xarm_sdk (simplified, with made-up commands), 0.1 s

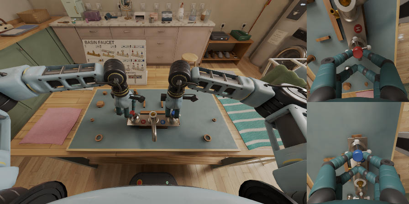R 399 -86 117, 0 0 -100, -100 8 0, 17, tips 19 -17 130, 19 16 131, -19 6 126, -19 -4 126. L 405 119 119, 0 0 -100, -97 25 0, 17, tips 20 17 130, 19 -17 131, -19 -5 126, -19 5 126. Base. Head 0 51. Camera 130 -1 534, 63 0 -78, 0 -100 0
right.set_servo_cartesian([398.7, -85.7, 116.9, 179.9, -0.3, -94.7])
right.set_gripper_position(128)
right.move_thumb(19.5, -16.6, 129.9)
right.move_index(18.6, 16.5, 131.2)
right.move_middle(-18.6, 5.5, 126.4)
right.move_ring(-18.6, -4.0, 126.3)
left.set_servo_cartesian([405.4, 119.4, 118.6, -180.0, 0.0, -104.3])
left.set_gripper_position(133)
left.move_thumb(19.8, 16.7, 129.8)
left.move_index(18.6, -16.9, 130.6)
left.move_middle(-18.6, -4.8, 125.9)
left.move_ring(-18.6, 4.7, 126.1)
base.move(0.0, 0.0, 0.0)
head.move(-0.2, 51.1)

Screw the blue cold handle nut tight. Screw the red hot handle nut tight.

right.set_servo_cartesian([398.9, -83.9, 118.4, 179.8, -0.3, -94.9])
right.set_gripper_position(17)
right.move_thumb(19.4, 10.5, 115.9)
right.move_index(14.6, -27.5, 96.2)
right.move_middle(-18.6, -22.5, 104.7)
right.move_ring(-18.6, 24.3, 105.1)
left.set_servo_cartesian([407.5, 119.2, 119.1, -180.0, 0.0, -109.3])
left.set_gripper_position(18)
left.move_thumb(18.8, -14.1, 112.9)
left.move_index(18.6, 26.0, 99.5)
left.move_middle(-18.6, 24.9, 103.0)
left.move_ring(-18.6, -25.1, 103.1)
